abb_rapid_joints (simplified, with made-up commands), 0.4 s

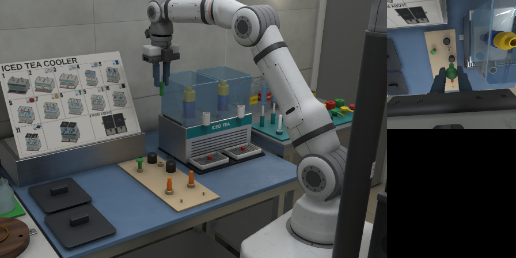R joints 3 33 63 0 84 8, 681 -32 297, 0 0 -100, -18 -98 0, 22. Torso joints 387. Camera -405 960 691, 64 -68 -35, -72 -69 2
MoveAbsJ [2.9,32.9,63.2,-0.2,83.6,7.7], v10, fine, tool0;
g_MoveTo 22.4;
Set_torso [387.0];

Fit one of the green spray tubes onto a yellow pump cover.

MoveAbsJ [9.8,43.9,34.4,-0.2,101.4,1.3], v300, fine, tool0;
g_MoveTo 0.0;
